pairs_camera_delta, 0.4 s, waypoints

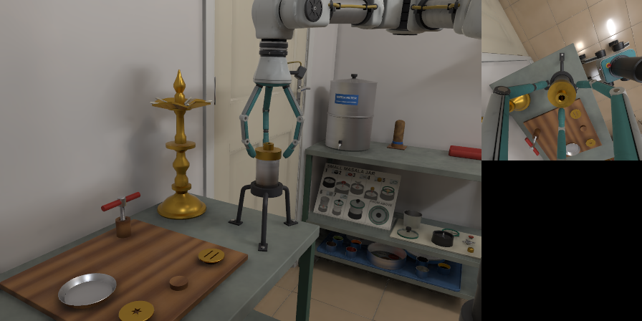R 62 -23 845, -3 96 27, 7 27 -96, 70, tips 0 -42 199, 36 21 199, -36 20 199. Camera 400, 2 -96 -27

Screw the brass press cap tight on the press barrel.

position x=+0 y=+0 z=-1 rotation rx=+0.0 ry=-0.1 rz=+0.0 grip=-9 thumb thumb_x=+0 thumb_y=+5 thumb_z=+0 index index_x=-4 index_y=-3 index_z=+0 middle middle_x=+4 middle_y=-2 middle_z=+0
